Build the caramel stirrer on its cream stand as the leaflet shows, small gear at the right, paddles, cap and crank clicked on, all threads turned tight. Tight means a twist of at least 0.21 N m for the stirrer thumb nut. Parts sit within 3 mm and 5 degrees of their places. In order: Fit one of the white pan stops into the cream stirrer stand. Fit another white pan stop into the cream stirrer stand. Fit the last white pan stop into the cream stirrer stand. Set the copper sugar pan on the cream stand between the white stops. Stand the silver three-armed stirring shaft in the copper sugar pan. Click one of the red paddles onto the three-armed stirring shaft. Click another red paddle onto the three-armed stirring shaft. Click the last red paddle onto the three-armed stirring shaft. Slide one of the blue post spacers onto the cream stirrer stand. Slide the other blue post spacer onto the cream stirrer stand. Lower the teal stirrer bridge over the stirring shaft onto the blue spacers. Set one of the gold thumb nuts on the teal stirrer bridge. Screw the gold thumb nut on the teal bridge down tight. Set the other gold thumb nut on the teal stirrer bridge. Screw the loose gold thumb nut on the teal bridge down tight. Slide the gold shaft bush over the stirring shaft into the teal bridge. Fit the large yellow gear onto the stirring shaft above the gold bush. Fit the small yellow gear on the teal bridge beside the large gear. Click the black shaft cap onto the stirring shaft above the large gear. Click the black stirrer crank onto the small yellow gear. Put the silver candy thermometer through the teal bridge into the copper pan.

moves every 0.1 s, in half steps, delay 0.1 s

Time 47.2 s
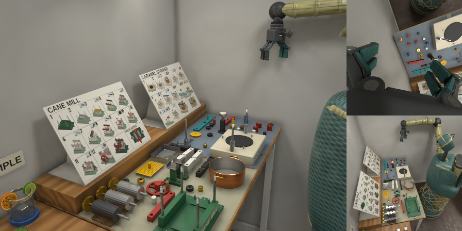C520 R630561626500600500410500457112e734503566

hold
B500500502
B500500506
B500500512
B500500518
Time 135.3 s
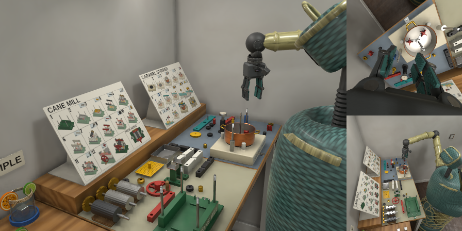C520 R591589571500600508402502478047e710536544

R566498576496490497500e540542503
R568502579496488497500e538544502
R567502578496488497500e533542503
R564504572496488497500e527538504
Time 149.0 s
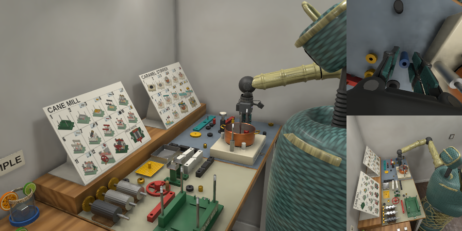C520 R591645602499600500460500408025e702561563

hold
hold
R500496500
R500480500
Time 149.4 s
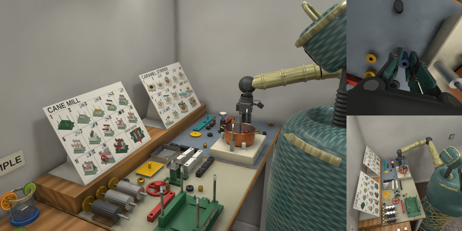C520 R591645602499600500460500408017e702561563

R499458498
R498434496
R498418496e503478489
R498408496e502476487
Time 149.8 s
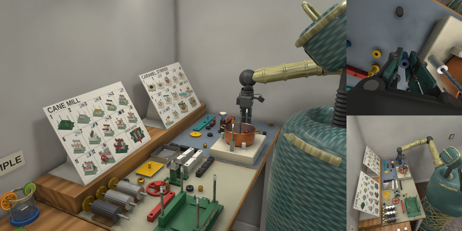C520 R591634602499600500460500408017e703558561

R500404496e500470487
R498400492e499466485
R496402488e499468485
R495408482e494468485
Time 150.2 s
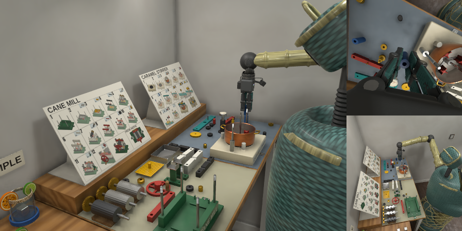C520 R591611600499600500460500408017e704550557

R495416478e494468485
R494436472e496476488
R493458465
R491482455
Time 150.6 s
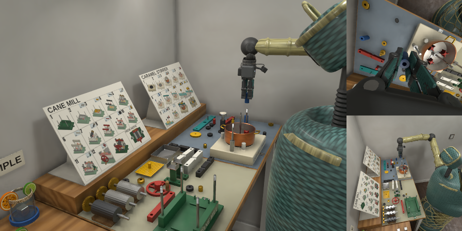C520 R590597594500600500460500408017e703545554

R489498447
R490514453
R493520470
R497516486
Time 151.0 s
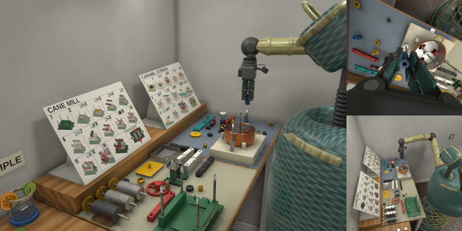C520 R588598585500600500460500408017e704543553

hold
hold
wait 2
R500500500
R500504500
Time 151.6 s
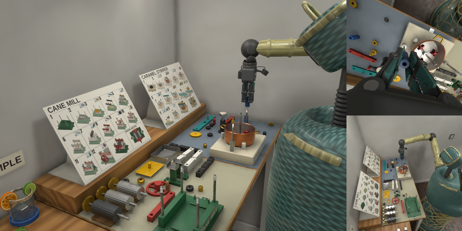C520 R588599584500600500460500408017e704544553

R500508500
R497510499
R497510499
R499510498
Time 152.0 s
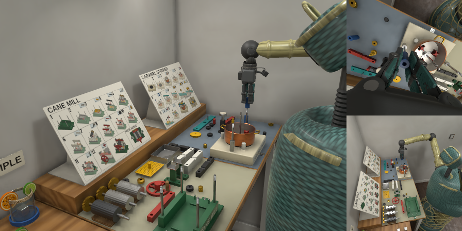C520 R588601584500600500460500408017e704544554

R500510500
R500512500
R500512500
hold
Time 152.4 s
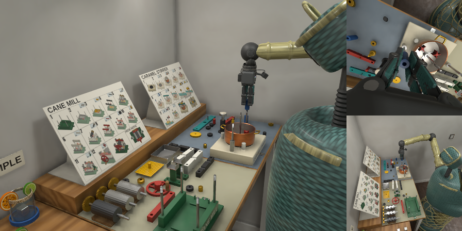C520 R588604584499600500460499408017e704545554

hold
R500520500e499512507
R500542500e499520512
R498560501e499522512
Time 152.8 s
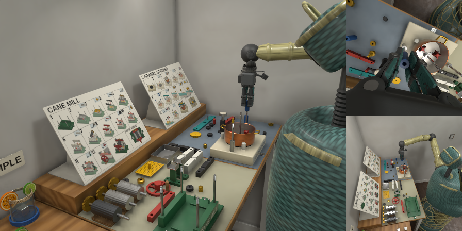C520 R588607584500600500460500408017e705547555

R500566500e499522512
R500558500e500518509
R500542500500500500514e499512507
R500520500
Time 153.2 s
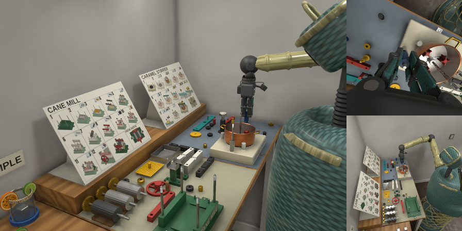C520 R588620584500600500460500408017e704551557

hold
hold
R499494498
R500478500
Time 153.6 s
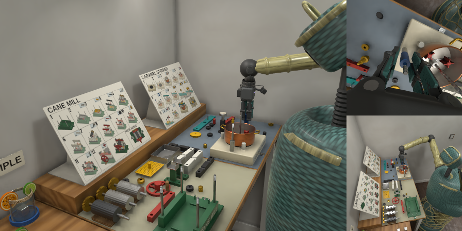C520 R588621584500600500460500408032e705551557

R500456500500500500506
R499432503
R499418507e499480489
R502420517
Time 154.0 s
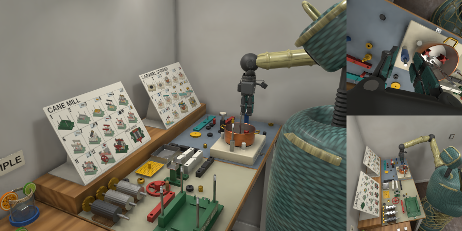C520 R588610585500600500460500408038e705547555

R506430528
R509438543
R512448552
R516460564e491500505
